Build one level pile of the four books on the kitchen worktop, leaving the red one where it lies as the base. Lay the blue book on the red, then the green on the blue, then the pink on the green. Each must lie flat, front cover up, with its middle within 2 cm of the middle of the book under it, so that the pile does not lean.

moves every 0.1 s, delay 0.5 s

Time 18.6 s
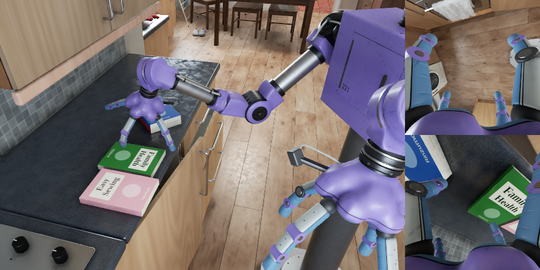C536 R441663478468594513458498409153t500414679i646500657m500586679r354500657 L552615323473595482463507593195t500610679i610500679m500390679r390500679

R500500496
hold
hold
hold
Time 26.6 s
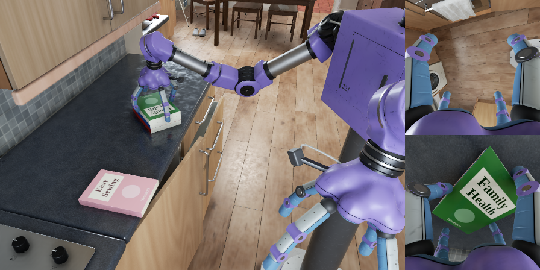C536 R450665533493599511415500448133t500428679i616500677m500580679r384500677 L552614323473595482464507593195t500610679i610500679m500390679r390500679

R500503500t500497500m500503500
hold
R500500500
Rt500502500
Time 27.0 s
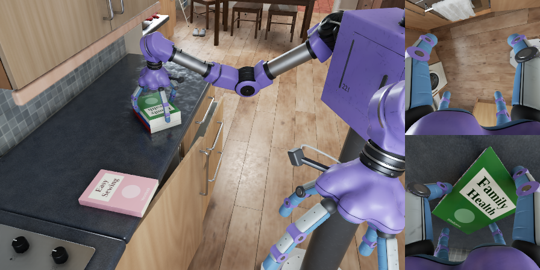C536 R450666533493599511415500448135t500427679i616500677m500581679r384500677 L552615323473595482464507593195t500610679i610500679m500390679r390500679

Rt500502500
hold
hold
R500495500500500501500
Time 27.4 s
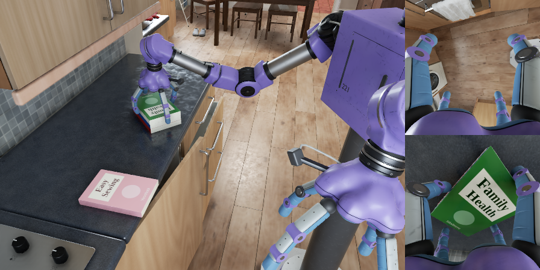C536 R450667533493599511415500448141t500424679i616500677m500584679r384500677 L552615323473595482464507593195t500610679i610500679m500390679r390500679

R501489500500500503500
R501480500501500506500
R502473499501500509500
R502469497501500510500t500497500i508500496m500503500r491500496
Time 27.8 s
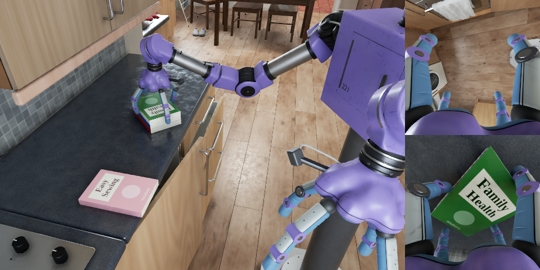C536 R450667533493599511415500448140t500425679i616500677m500584679r384500677 L552615323473595482464507593195t500610679i610500679m500390679r390500679

R501471494501500509500t500492500i517500491r483500491
R498479485500500506500t500490500i517500490m500503500r483500490
R497488477500500503500t500492500i516500489r487500491
R497494479500500501500t500495500i514500490r489500492
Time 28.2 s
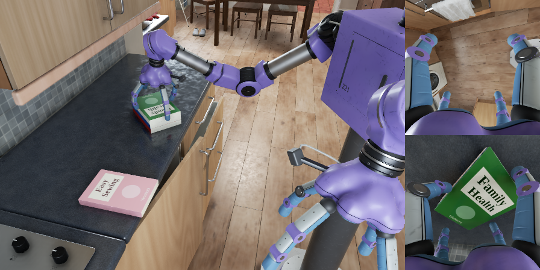C536 R451661533486598512415495448139t500426679i616500677m500584679r384500677 L552615323473595482464507593195t500610679i610500679m500390679r390500679

R498498485t500497500r489500491
R499500493i507500495r492500493
Rt500499500
Rr495500496
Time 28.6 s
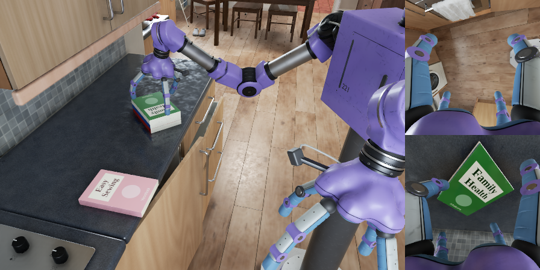C536 R450650529475596513416485448151t500417679i632500668m500587679r368500668 L552614323473595482464507593195t500610679i610500679m500390679r390500679

Ri501500499r497500497
Rt500495500i506500494m500507500r494500494
Ri499500500r495500495
Ri484500513r499500498
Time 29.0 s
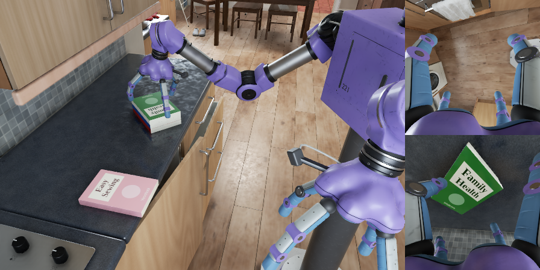C536 R449649523475596513416485448155t500413679i645500658m500587679r358500661 L552615323473595482464507593195t500610679i610500679m500390679r390500679

hold
Ri483500512m500501500r503500502
Ri482500510r505500503
Ri482500510r505500503
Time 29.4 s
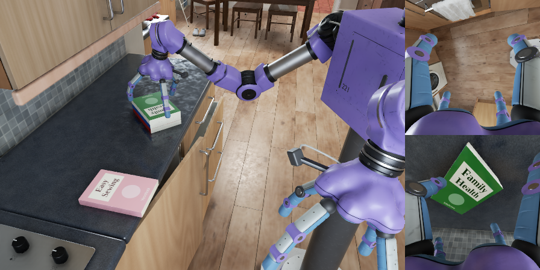C536 R449649523475596513416485448162t500410679i646500658m500591679r354500657 L552615323473595482464507593195t500610679i610500679m500390679r390500679

Ri481500509
Ri480500507
Ri480500506
Ri480500505
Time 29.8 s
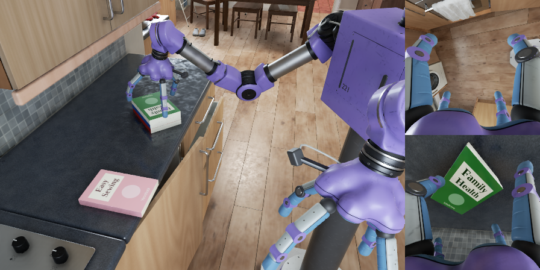C536 R449649523475596513416485448167t500408679i627500673m500594679r355500657 L552615323473595482464507593195t500610679i610500679m500390679r390500679

Ri480500504
Ri479500503
R500500499t500502500i479500502
R499500496500499500500i479500501
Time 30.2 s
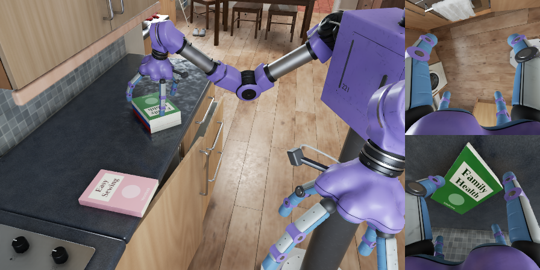C536 R449649523475596513416485448167t500408679i602500685m500594679r361500661 L552615323473595482464507593195t500610679i610500679m500390679r390500679

R498501491500497500500i479500499
R497503482501495500500t500499500i479500498
R497505474501492501500t500498500i480500497
R495506464502489501500i480500496
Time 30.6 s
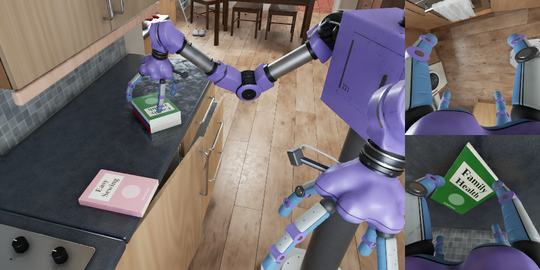C536 R449649523475596513416485448167t500408679i573500691m500594679r361500661 L552615323473595482464507593195t500610679i610500679m500390679r390500679

R494507457503487500500i480500495
R493507451503486500500i481500494
R493507449503485501500i481500493
R494508449503485501500i482500492
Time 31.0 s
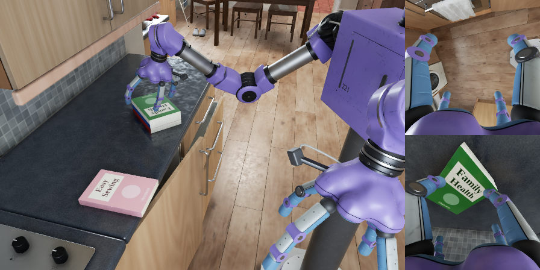C536 R449650518474596512419485443166t500409679i547500690m500594679r361500661 L552614323473595482463507593195t500610679i610500679m500390679r390500679

R493509448502485501500i482500491
R493509449502485501500i483500490
R493508449503485501500i483500489
R493508449503485501500i484500488
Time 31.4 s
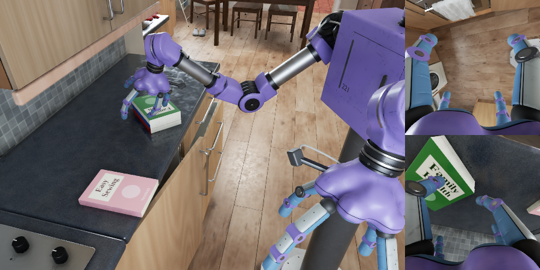C536 R446652502472595511430487430167t500408679i526500685m500594679r361500661 L552615323473595482463507593195t500610679i610500679m500390679r390500679

R493508448502484501500i485500487
R493508449502484501500i487500488
R493508449502485501500i490500489
R493508449502485501500i493500491
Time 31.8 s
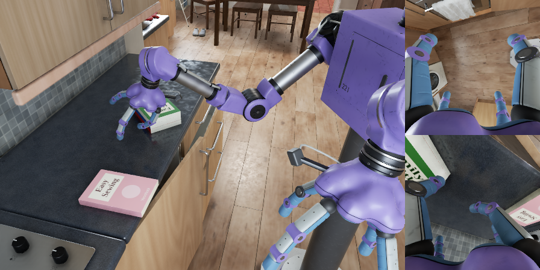C536 R443657477469595507450490414167t500408679i501500673m500594679r361500661 L552615323473595482463507593195t500610679i610500679m500390679r390500679

R493508449502485501500i496500493
R493508451502485501500i497500494
R494508454502486501500i498500494
R495507461502489501500i498500494
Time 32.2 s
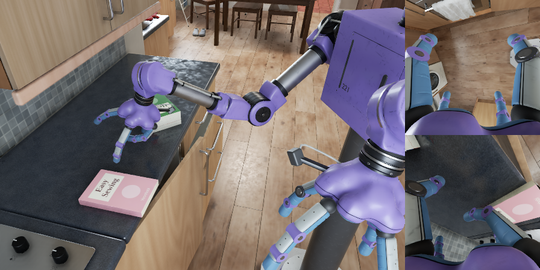C536 R440660458467594504469494405168t500407679i484500659m500594679r361500661 L552615323473595482463507593195t500610679i610500679m500390679r390500679

R495505469501491501500i498500494
R497503480500494501500i498500494
R498502489500497500500i499500494
R499501495i499500494
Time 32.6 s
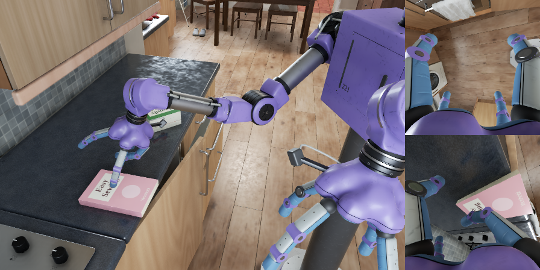C536 R436663433467594500493498400168t500407679i477500648m500594679r361500661 L552615323473595482463507593195t500610679i610500679m500390679r390500679

Ri499500494
Ri499500494
Ri499500494
R499501500i500500494
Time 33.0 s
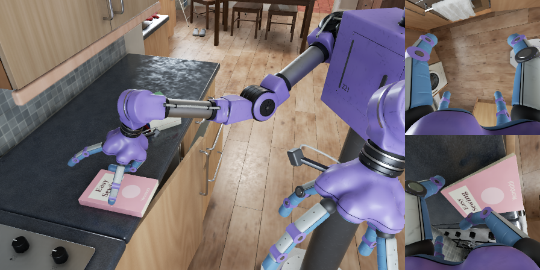C536 R435665421466594499505500400168t500407679i474500641m500594679r361500661 L552615323473595482464507593195t500610679i610500679m500390679r390500679

R499504500500499500500i500500494
R500509499i500500494
R500516498500499500500i500500494
R500520498i500500494
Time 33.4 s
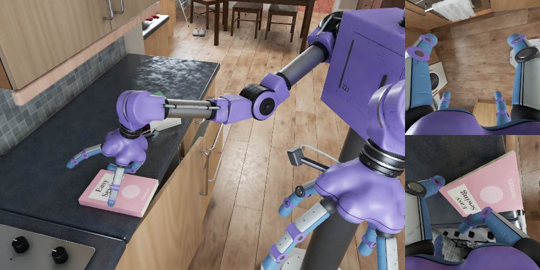C536 R435665420466594498506500400168t500407679i473500633m500594679r361500661 L552614323473595482464507593195t500610679i610500679m500390679r390500679

R499519499i501500494
R500517500i501500494
R500513500i501500494
R500510500i501500495
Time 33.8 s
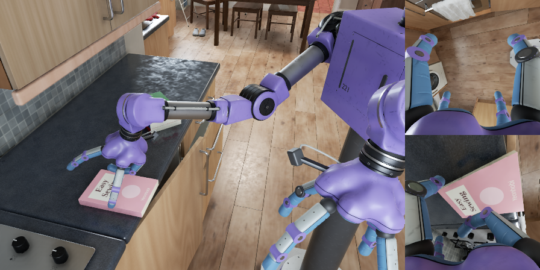C536 R435668420466594498506500400168t500407679i473500625m500594679r361500661 L552614323473595482464507593195t500610679i610500679m500390679r390500679

hold
R500502500i500500499
hold
hold
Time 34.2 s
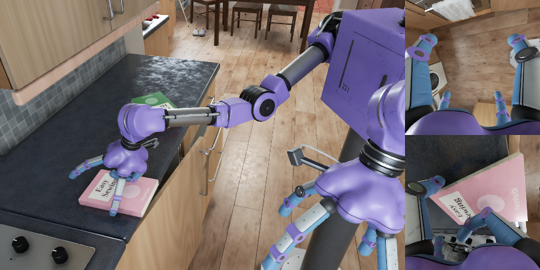C536 R435676420466594498507500400168t500407679i474500617m500594679r361500661 L552615323473595482464507593195t500610679i610500679m500390679r390500679

Rt500534500m500481502
Rt500533501
Rt500530499m500481501
Rt500531496m500481501
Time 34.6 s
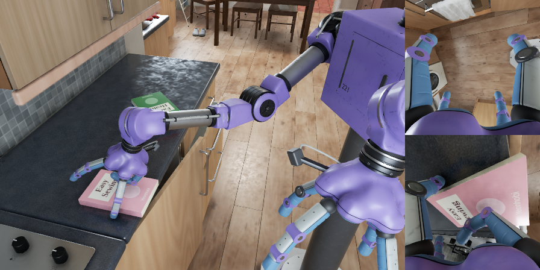C536 R434678420466594498507500400168t500407679i474500613m500594679r361500661 L552615323473595482464507593195t500610679i610500679m500390679r390500679

Rt500534493
Rt500534492
Rt500533491
Rt500533490
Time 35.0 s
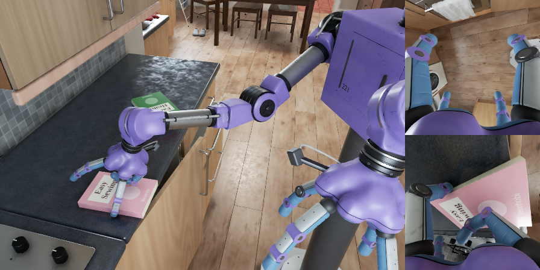C536 R434678420466594498507500400141t500428681i474500613m500589680r361500661 L552615323473595482464507593195t500610679i610500679m500390679r390500679

hold
hold
hold
hold
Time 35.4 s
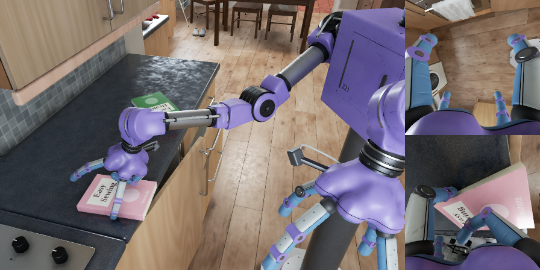C536 R434678420466594498507500400139t500440680i474500613m500598678r361500661 L552615323473595482464507593195t500610679i610500679m500390679r390500679

hold
R500498500
hold
hold
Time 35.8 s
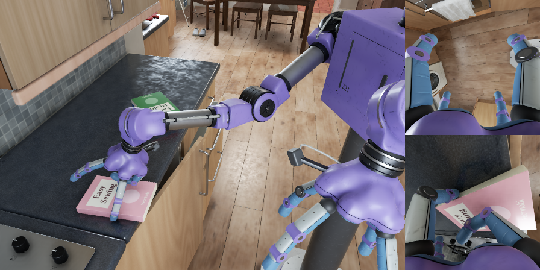C536 R434678420466594498507500400139t500446679i474500613m501604677r361500661 L552615323473595482464507593195t500610679i610500679m500390679r390500679

hold
R501499504
R502499510
R503499520
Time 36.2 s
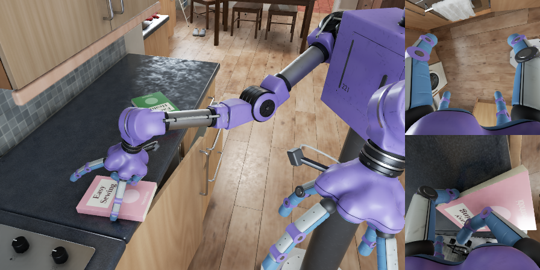C536 R434678420466594498507500400139t500446679i474500613m501604677r361500661 L552615323473595482464507593195t500610679i610500679m500390679r390500679

R505500528
R506500533
R506500534
R505499534
